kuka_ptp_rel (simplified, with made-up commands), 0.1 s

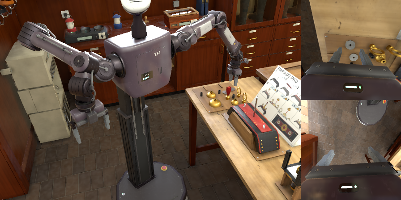R joints 28 136 -15 133 -73 42 122, 284 -393 408, 0 0 -100, 0 100 0, 110. L joints 24 103 -108 68 -8 33 -32, 54 739 69, 0 0 -100, 92 -40 0, 57. Torso joints 834. Base. Camera 1049 -622 1061, -69 45 -57, 59 81 -7

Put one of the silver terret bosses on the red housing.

R: PTP_REL {A1 -0.04, A2 -0.01, A3 0.08, A4 0.02, A5 0.00, A6 0.01, A7 0.06}
L: PTP_REL {A1 0.13, A2 -0.98, A3 -0.76, A4 -0.85, A5 0.80, A6 -0.01, A7 0.63}
